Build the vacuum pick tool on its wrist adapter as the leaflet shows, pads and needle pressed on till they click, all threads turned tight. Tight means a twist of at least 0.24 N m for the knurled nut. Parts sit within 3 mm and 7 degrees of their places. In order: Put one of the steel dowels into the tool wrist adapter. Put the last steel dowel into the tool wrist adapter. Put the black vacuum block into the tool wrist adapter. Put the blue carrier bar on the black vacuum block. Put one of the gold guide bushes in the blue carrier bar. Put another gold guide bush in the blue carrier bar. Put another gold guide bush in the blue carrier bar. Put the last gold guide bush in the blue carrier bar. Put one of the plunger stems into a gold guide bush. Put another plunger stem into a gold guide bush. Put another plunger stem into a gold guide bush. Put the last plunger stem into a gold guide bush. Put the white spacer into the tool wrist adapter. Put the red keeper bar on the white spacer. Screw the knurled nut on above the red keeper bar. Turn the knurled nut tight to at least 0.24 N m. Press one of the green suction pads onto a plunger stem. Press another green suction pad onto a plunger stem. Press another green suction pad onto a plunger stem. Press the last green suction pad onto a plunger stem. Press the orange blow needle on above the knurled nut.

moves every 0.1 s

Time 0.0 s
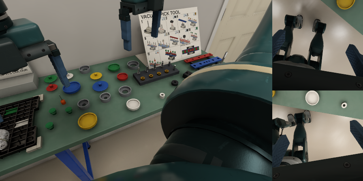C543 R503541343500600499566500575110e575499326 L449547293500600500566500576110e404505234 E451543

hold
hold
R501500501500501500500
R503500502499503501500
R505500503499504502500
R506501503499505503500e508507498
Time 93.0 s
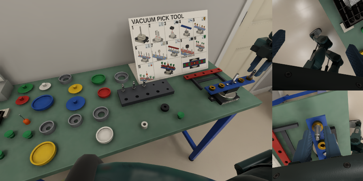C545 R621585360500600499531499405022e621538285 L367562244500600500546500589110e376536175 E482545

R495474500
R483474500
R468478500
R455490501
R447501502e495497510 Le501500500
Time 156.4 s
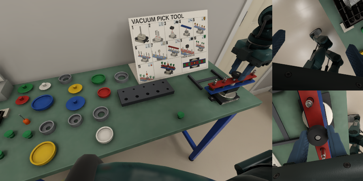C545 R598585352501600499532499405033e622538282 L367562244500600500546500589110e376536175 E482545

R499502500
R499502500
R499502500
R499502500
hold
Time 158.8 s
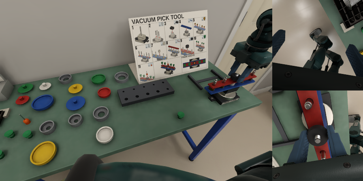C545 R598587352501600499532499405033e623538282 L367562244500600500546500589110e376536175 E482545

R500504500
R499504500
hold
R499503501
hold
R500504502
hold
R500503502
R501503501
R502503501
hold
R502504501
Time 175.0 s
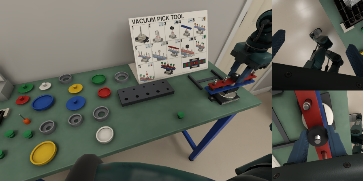C545 R598587352501600500527499404033e623538282 L367562244500600500546500589110e376536176 E482545

R501506501500530500500
R501506501500544500500
R501506501500550500500
R501506501500552500500
R501506501500553500500
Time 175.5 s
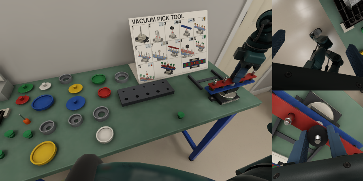C545 R598587352501600499451500413033e623538282 L367562244500600500546500589110e376536176 E482545

R501506501500552500500
R501506501500552500500
R502506501501553499500
R502506502501553499500
R502506502501552500500
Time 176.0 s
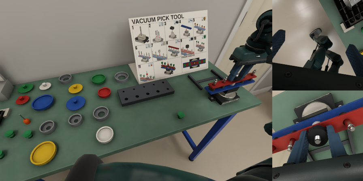C545 R598588352501600499400501492033e623538282 L367562244500600500546500589110e376536176 E482545

R502506502500552499500
R502506501500553499500
R502506501501553499500
R502506501500552499500
R502506501500552500500
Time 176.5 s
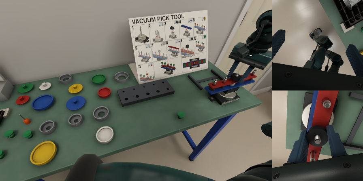C545 R598588352501600499438501578033e623539282 L367562244500600500546500589110e376536176 E482545

R502506501500553500500
R502506501500553499500
R502506501500553499500
R502506501500552500500
R502506501501552499500
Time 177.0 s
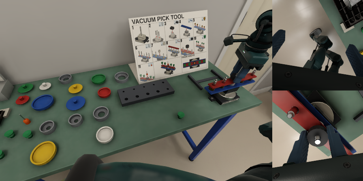C545 R598588352501600499521501598033e623539282 L367562244500600500546500589110e376536175 E482545

R502506501501553499500
R502506501500549500500
R502506501500530500500
R502506501500511499500
hold
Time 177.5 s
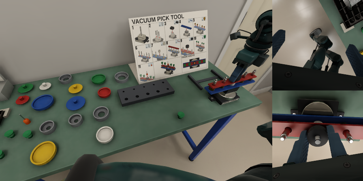C545 R598588352501600499582500557033e623539282 L367562244500600500546500589110e376536176 E482545

hold
R501501501500500500500
hold
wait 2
R500500500
hold
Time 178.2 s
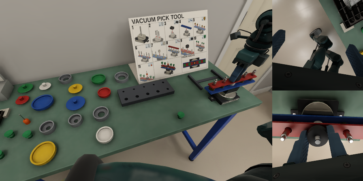C545 R598588352501600499583500556033e623539282 L367562244500600500546500589110e376536175 E482545

hold
hold
R500501500500499500510
R501503500500495500508
R502505501500487500500
R502506501500469500500
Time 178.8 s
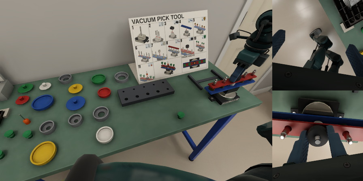C545 R598588352501600499579500561033e623539282 L367562244500600500546500589110e376536175 E482545

R502506501500453500500
R502506501500447499500
R502504501500445500500
R500501499500445500500
R500501500500445500500
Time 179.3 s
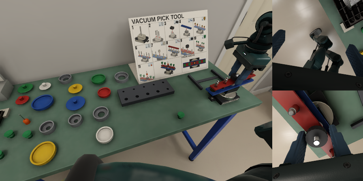C545 R598589352501600499491501600041e623539281 L367562244500600500546500589110e376536175 E482545

R501501500500446499500
R500500500500446500500
R500499500499446500500
R500500500499445500500
R500501500500445500500
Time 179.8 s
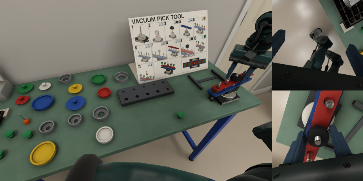C545 R598589352501600499410501543042e623539282 L367562244500600500546500589110e376536175 E482545

R501501499500446500500
R503501497499445499500
R505502494498445498500
R506502495499445499500
R501501500499445500500
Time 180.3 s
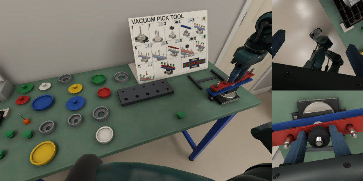C545 R598589352501600500411501454041e623539281 L367562244500600500546500589110e376536175 E482545

R500501500499446499500
R500501500499445500500
R500501500499445500500
R500501500500446500500
R500501500500446500500
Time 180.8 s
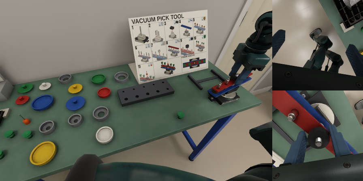C545 R598589352501600499505499400041e623539281 L367562244500600500546500589110e376536175 E482545

R500501500500445500500
R500500500500445500500
R500500500499446500500
R500500500499446500500
R500500500500445500500
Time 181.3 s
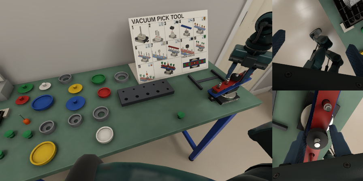C545 R598589352501600499588499453044e623539281 L367562244500600500546500589110e376536175 E482545

R500500500500445500500
R500501499499448500500
R499503499499464500500
hold
hold
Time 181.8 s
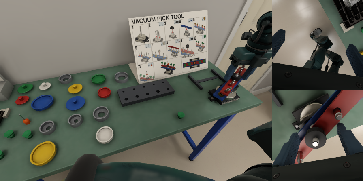C545 R599588352500600500600500510067e623539281 L367562244500600500546500589110e376536175 E482545

hold
hold
R498503499499492499500
R498503499499501499500
R498503499500518500500
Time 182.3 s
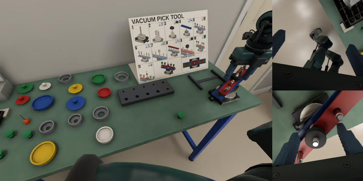C545 R599588352501600499600499503067e623539282 L367562244500600500546500589110e376536175 E482545

R498503499500537500500
R499502500500548500490
R500501500500550500490
R500500500500551500490
R500500500501552500460
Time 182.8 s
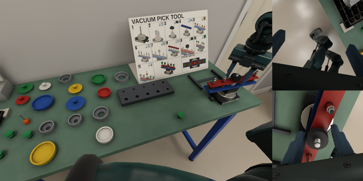C545 R598589352501600499573499432047e623539281 L367562244500600500546500589110e376536175 E482545

R500500500501551500490
R500500500500532500490
R500500500500510500490
R500500501500501500490
hold
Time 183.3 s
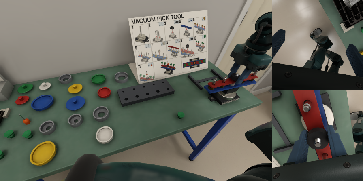C545 R598589352501600499523499403033e623539281 L367562244500600500546500589110e376536175 E482545

hold
R500500500500500500515
hold
hold
hold
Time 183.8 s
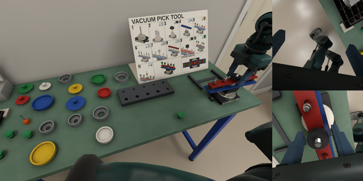C545 R598589352501600499523499403048e623539281 L367562244500600500546500589110e376536175 E482545

R500501500
R500503500500499500500
R499506500500498500500
R499510500500497500500
R500513500
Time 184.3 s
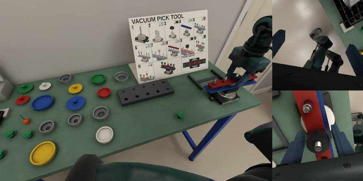C545 R598593352501600499526499404048e623539281 L367562244500600500546500589110e376536175 E482545

R500512500
R500508500
hold
hold
R500500500500500500460
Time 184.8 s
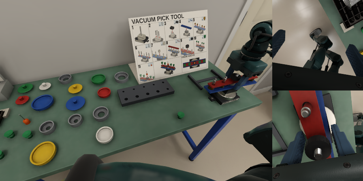C545 R598596352501600499526499404048e623540281 L367562244500600500546500589110e376536175 E482545

R500500500500500500460
R500500500500500500460
R500500500500500500490
R500500500500500500490
R500500500500499500490
R500500500501497501500
R500500500501496501500
